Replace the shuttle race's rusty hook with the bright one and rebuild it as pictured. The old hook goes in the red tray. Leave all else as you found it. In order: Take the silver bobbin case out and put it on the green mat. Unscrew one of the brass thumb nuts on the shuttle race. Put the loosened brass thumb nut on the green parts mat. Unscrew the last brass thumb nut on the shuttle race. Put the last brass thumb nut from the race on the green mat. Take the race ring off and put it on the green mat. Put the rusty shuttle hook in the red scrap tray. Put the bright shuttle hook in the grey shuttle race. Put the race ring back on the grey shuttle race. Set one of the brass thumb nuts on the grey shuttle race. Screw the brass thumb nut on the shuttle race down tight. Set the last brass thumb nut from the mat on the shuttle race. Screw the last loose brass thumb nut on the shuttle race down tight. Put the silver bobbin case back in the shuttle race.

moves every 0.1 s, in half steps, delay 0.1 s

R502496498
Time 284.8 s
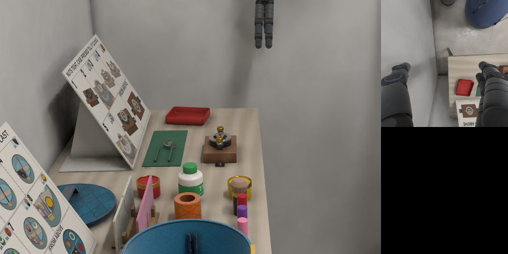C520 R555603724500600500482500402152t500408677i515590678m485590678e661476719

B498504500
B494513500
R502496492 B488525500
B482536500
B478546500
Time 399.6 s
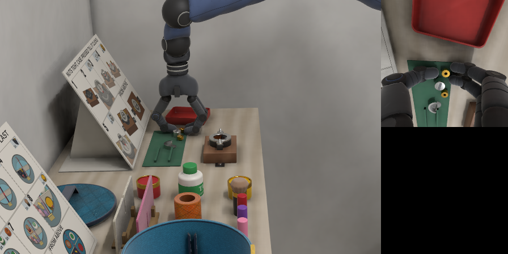C520 R487659670500600500600500492022t500476659i515521660m485521660e592546689

R504496499t500501500
Rt500502500
hold
Rt500502500
hold
R503496496
R503492496
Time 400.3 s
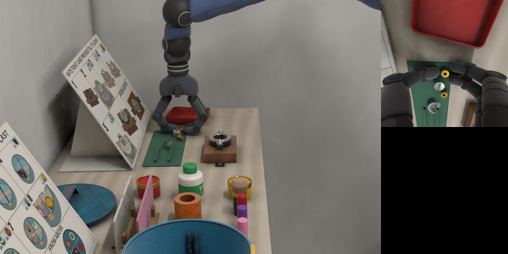C520 R488659670500600500600500492021t500477658i515521660m485521660e593546689

R502476498
R502460498t500495500i500504500m500505500
R503452495503500505500t500487500i500513500m500513500
R506454489506500511500t500485505i500515505m500516505
R520448474510500520500t500489505i500512505e552482527
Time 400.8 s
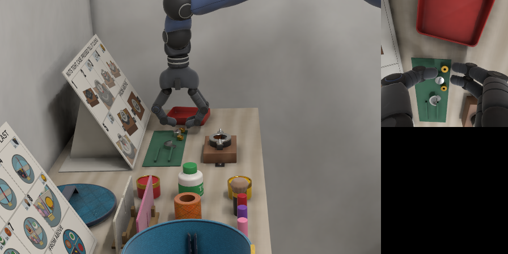C520 R488652670498600501600502492031t500472658i515526660m485526660e595543689

R534442454513500525500e567478532
R547446432511500525500e567484532
R554460417508500522500e554492526
R558474410e534494515
R560484410498498502500e512494502
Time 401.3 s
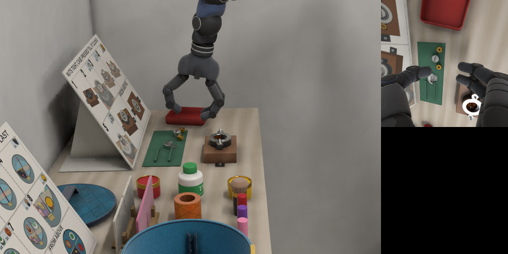C520 R497639657477597511597524493054t500461664i515538665m485538665e611537697

R558492410492498488500e489490492
R555498412488500479500e471490482
R544510426487500473500e463484474
R534518446488500471500e460472465
R519518467491500476500e463480470
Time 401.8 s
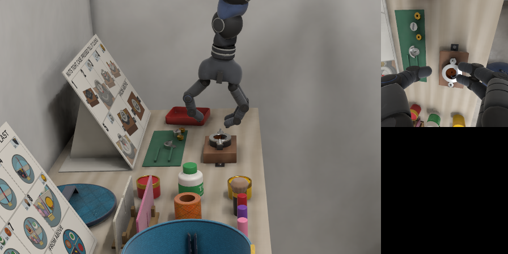C520 R512639634486599505599514492054t500461664i515538665m485538665e608533694

R510514484494500482500e471498482
R503510495
hold
hold
R503496496
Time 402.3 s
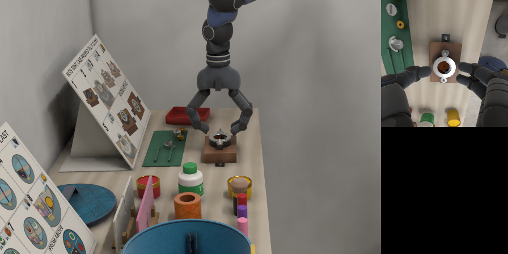C520 R514643630499600500600501492054t500461664i515538665m485538665e603530689

hold
hold
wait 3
R502498500
R502498500500500498500
hold
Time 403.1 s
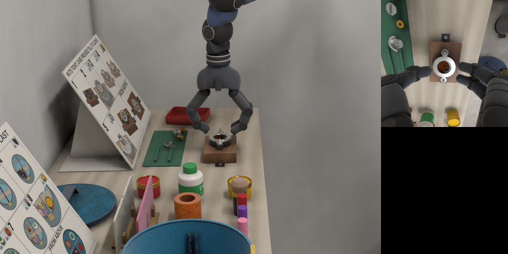C520 R515643630499600500600501492054t500461664i515538665m485538665e603530689

R501496496500500500500
hold
R502500498
R500510498
R501520496
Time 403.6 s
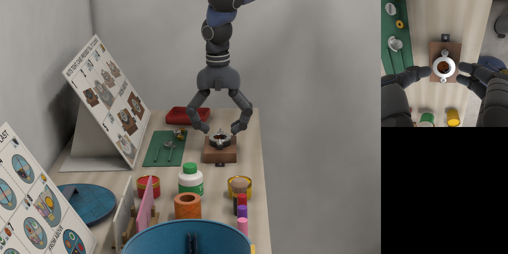C520 R515643630500600500600500492054t500461664i515538665m485538665e602531689

R501518496
R501510496
R503504496
R503504496
Rt500501499
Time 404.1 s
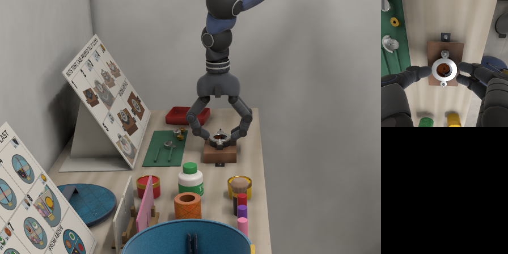C520 R514647630500600500600500492054t500461664i515538665m485538665e601533689

hold
Rt500501498i500496495m500496495
Rt500500499i500495495m500495495
Rt500500501i500495496m500495496
Rt500501501i500501501m500501501
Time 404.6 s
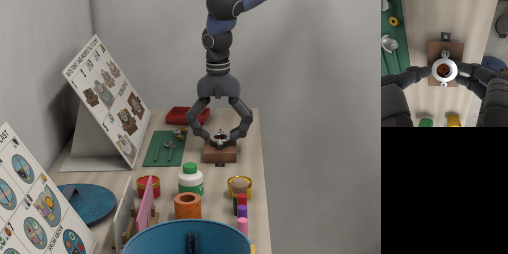C520 R514648630500600500600500492050t500461662i515534661m485534661e601533689

Rt500504500i500500501m500500501
hold
Rt500504498i500498499m500498499
Ri500498498m500498498
hold
Rt500504496i500497499m500497499
hold
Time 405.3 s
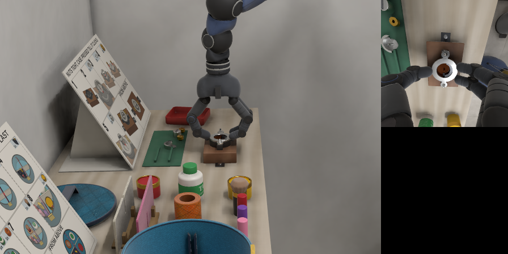C520 R514648630500600500600500492047t500463660i515533660m485533660e601533689

hold
R502494498t500504498i500497499m500497499
R502492498
R500488498t500505499i500496499m500496499
R500486498m500496498
R500484498t500506498i500495498m500495498
R500484498t500507498
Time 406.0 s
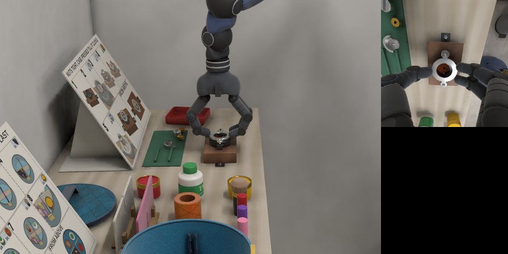C520 R514646630500600500600500492047t500463660i515533660m485533660e601533689

R500482498
R501478496
R491474496502500502500e499486494
R477472493503500505500
R451476490502500509500
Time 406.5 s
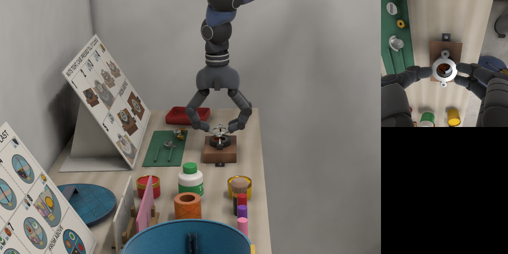C520 R513642630499600500600501492047t500463660i515533660m485533660e602530689

R427486487504500511500
R411496485503500513500e452502465
R401506483503500513500e445504460
R401518483501500504500e430514453
R405530484499500496500e418524444
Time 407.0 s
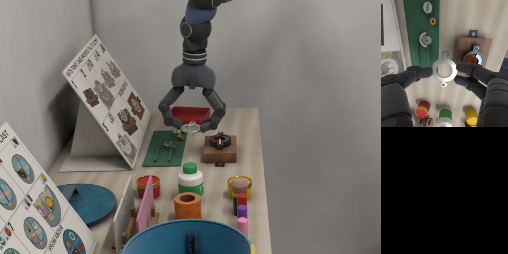C520 R493640627490600503599510492047t500464660i515533660m485533660e591528680

R429544489498500491500e427532450
R457548493498500491500e445534462
R482536496497500493500
R495522497499500496500
R500508498500500498500
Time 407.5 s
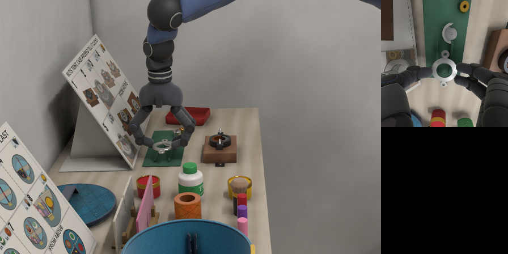C520 R477651624498600500600502492047t500464660i515533660m485533660e575534668

hold
Rt500506498i500494498m500494497
hold
hold
R501508496
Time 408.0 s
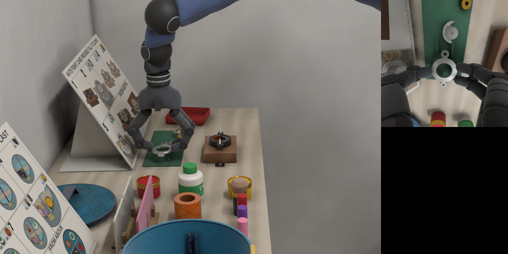C520 R477652624499600500600501492046t500463660i515532660m485532659e574535667

R501520496
R503520496
R502510498
R500502498
R500500498t500505499i500496499m500496499
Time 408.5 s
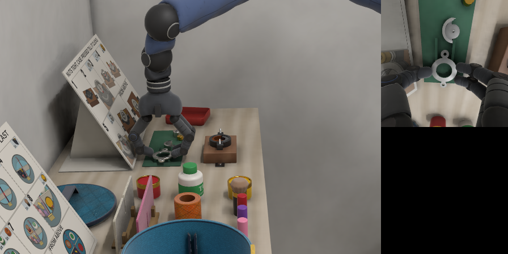C520 R477656624500600500600500492046t500463660i515532660m485532659e573537668

Rt500502500i500499500m500499500
Rt500499501i500501500m500501500
Rt500497503i500502500m500502501
Rt500496505i500503502m500503503
Rm500503503
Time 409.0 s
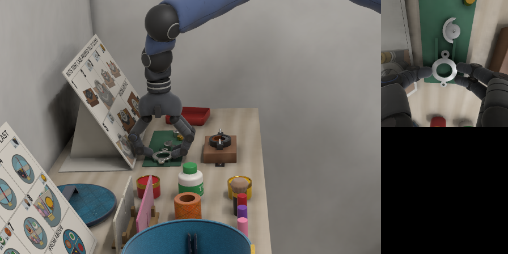C520 R477656624499600500600501492048t500462661i515533660m485533660e573538668

Rt500497503i500502502
Rt500500501
Ri500501501m500501501
Rt500499500i500501501
Rt500500498
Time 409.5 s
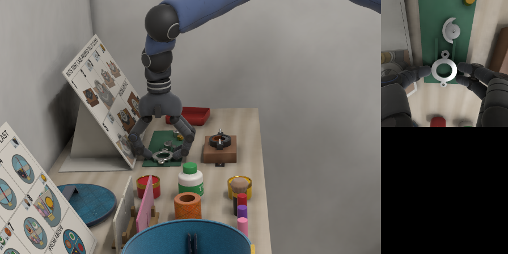C520 R477656624499600500600501492054t500459666i515536663m485536663e573538668

Rm500500501
Rt500501499
Rt500500501
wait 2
R502482498
R502468498500504500500t500503498i500495497m500496496
R503462496499528504500t500507493
R505466497500556508500i500495498m500496497e513500515
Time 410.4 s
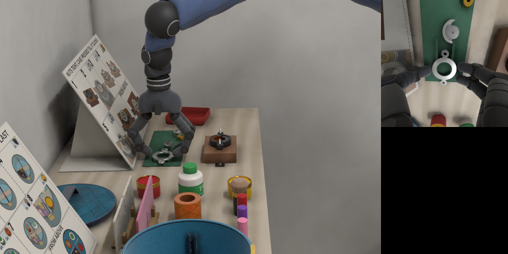C520 R477653624499600500600501491053t500460665i515536663m485536663e573536668

R506462499499576512500t500503496i500497499m500497499
R509452498499586516500t500501499i500497500m500496500e527516536
R516446499496588518500t500501500
R526444501495588515500t500502500i500498500m500498500
R534448503491590512500t500503501
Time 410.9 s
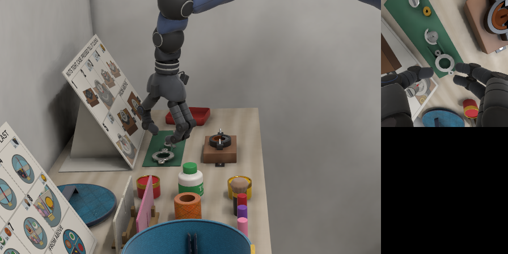C520 R478642624488599503570511430041t500466658i515530660m485530660e581537676

R544456505488592508500t500503501e535502530
R551464509488592499500t500502500e528496520
R555474510488594489500e518478504
R559488510490594481500e509456486
R559500510493596474500e498432463
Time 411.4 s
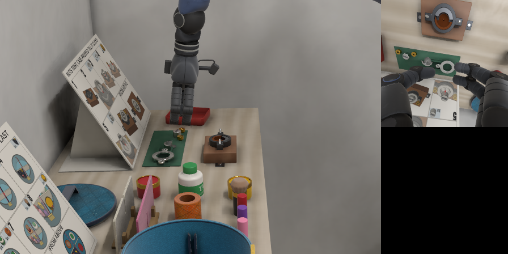C520 R490632627488599505492504400037t500470659i515529660m485529660e590535683

R559512512499598467500e483424443
R549526512504600460500e452460435
R537542510509598455500e427482421
R521548506515590456500e413490406
R507536504520580461500e411510410
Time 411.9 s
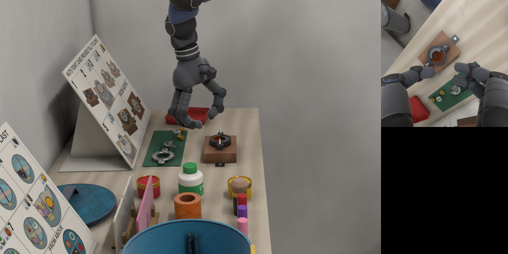C520 R505638630522598501419519445037t500470659i515529660m485529660e583521669

R504526501522570466500e416524415
R502520498520556472500e426516415
R500512498519540479500e440506418
R500504498511520488500e462506447
R502500498503506496500
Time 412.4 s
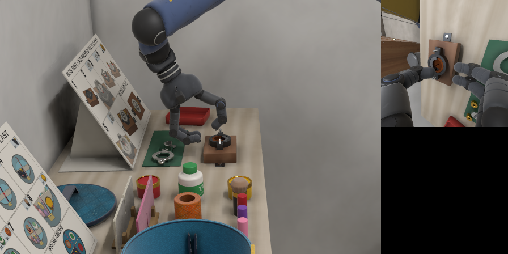C520 R506646631549587496413549504037t500470659i515529660m485529660e565522648

hold
hold
hold
hold
R501500496
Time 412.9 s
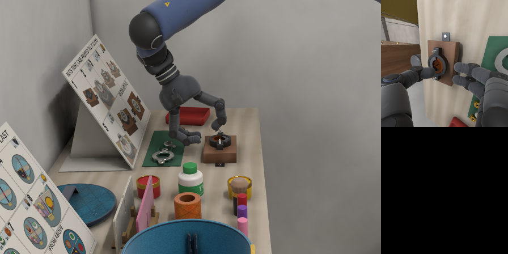C520 R506646631550586496414550507037t500470659i515529660m485529660e564523646

R503514495e488506487
R505528495
R503526495
R502516498
R504506499
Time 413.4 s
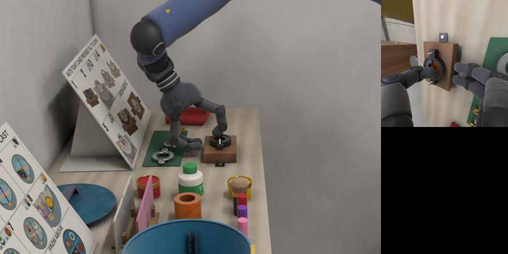C520 R507651630550586496414551507037t500470659i515529660m485529660e563524645

R509502498
R511496498502500511500
R511492498502500519500
R513490499501500525500
R513490497501500525500t500497502
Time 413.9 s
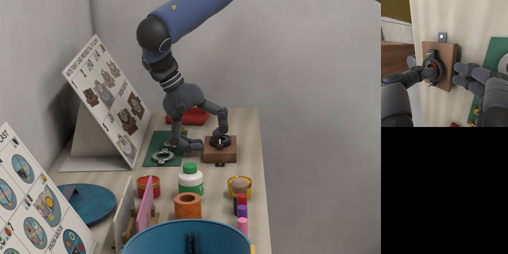C520 R507651630545589497411545507035t500472657i515529660m485529660e567523652

R515492495502500521500t500499502i500498499m500498499
R515494495501500516500t500500501i500497499m500497499
R515494497500500518500
R515494497501500525500t500500501i500498499m500498499
R517494497502500527500i500498500m500498500e561514568
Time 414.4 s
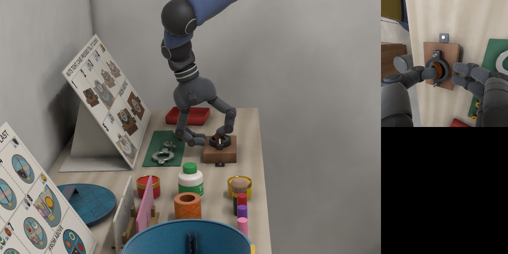C520 R510649630529596498405529507030t500474656i515527660m485527660e581520665

R515494497501500527500t500499502i500498500m500498500e559528570
R515496497500502520500t500500502i500497500m500497500e547528557
R515500497499502514500t500500502
R513502497t500501502i500497499m500496499
R515504495t500499504i500499501m500499500
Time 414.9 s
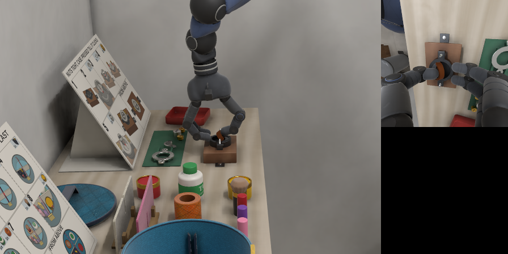C520 R512647630510599499401510508025t500477655i515523659m485526660e594523679

R517504495500500498500t500496503m500497499
R519504496t500497502i500499500m500494498
R517500497500500498500t500500501i500497499m500490497
R515498497t500501500i500498499m500490497
R515498497t500502499i500498499m500487496
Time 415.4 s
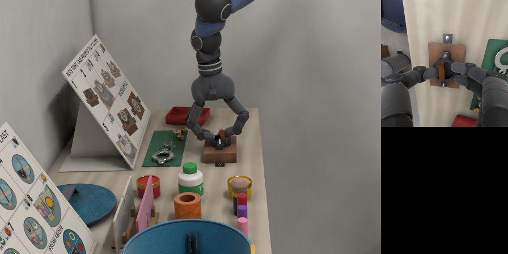C520 R514647629510600499401510508029t500476657i515522659m485534662e596523681

Rt500501500i500500499m500487496
R513500497t500501500i500499500m500485496
R513500497t500501500i500499500m500484495
hold
hold
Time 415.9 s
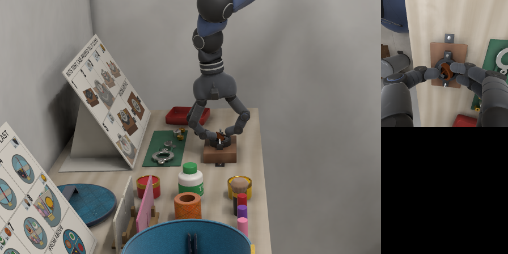C520 R515647629510600499401510508028t500478656i515520659m485537663e597523681

hold
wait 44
Rt500499500i500501500m500484495
Ri500499500
Rt500501500m500483495
Rt500501500
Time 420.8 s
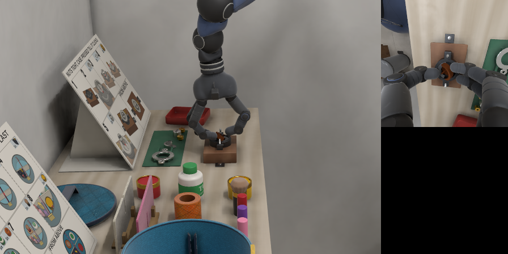C520 R515647629510600499401510508028t500478656i515521659m485538663e597523681

R509500498
hold
hold
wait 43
Rt500498500i500501500m500484495
Rt500499500i500499500
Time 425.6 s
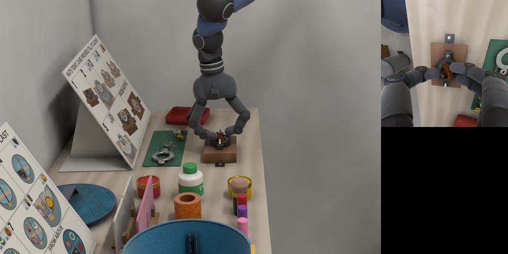C520 R515647629510600499401510508027t500479656i515520659m485537663e597523681

R511500496t500500499m500483495
Rt500501500
Rt500501500
hold
hold
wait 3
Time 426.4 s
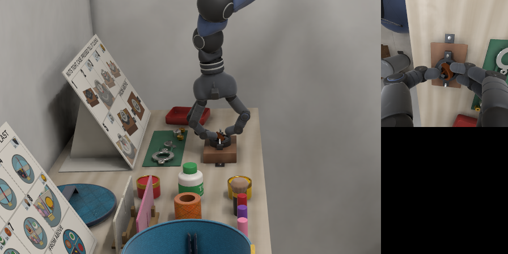C520 R515647629510600499401510508027t500479656i515520659m485538663e597523681

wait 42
R509498498
R509496498
R509492498
R507486497
R505480497
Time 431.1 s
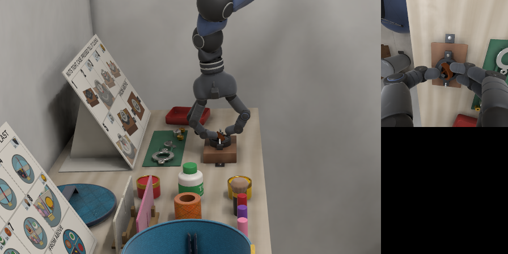C520 R516646629510599499401510508027t500479656i515520659m485538664e597523681

R505476497
R500474498500500500500t500501500i500499500m500492498
R498476498t500502500i500498500m500496500e501488494
R498480498t500501502i500497502m500497502
R500486498t500502502i500497502m500497502
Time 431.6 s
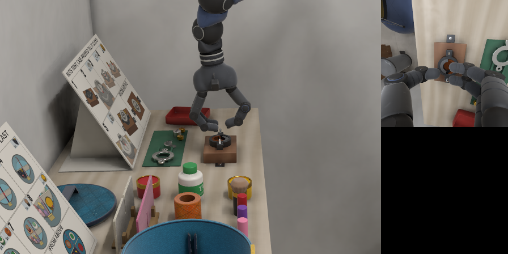C520 R516641629511599499401511508016t500480657i515518659m485520659e598520681

Rt500503502i500496501m500496501
Rt500504501i500495500m500495500
Rt500504500i500495500m500495500
Rt500504500i500495500m500495500
Rt500504500i500495500m500495500
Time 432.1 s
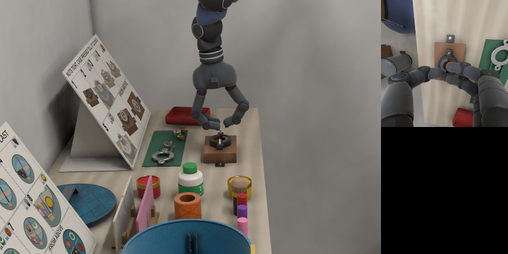C520 R516640629511599499401511508006t500484659i515512660m485514660e598519680

Rt500504500i500495500m500495500
Rt500504500m500495500
Rt500505500
R501498496t500502499i500498499m500498499
Rt500504497i500496498m500496498e494500501
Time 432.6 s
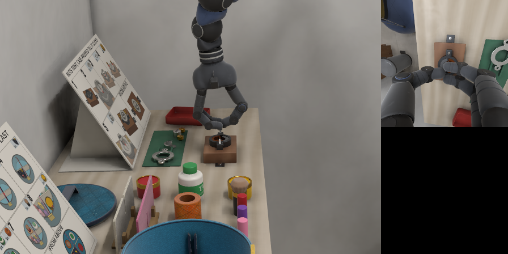C520 R516640629511599499401511508000t500491659i515507660m485507660e598519680

R502498498t500504497m500496498e491494502
R502498498t500504497i500496498m500496498e489490504
Rt500503498i500498498e487490505
Ri500498499m500498499e487488505
Re487486505
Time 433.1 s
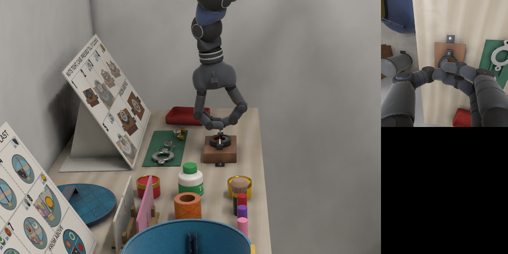C520 R516640629511599499401511508000t500492657i515505659m485505659e596517680

Ri500498499m500498499e487486505
Re487486505
Re489488504
R502496498e491490504
Re493494503
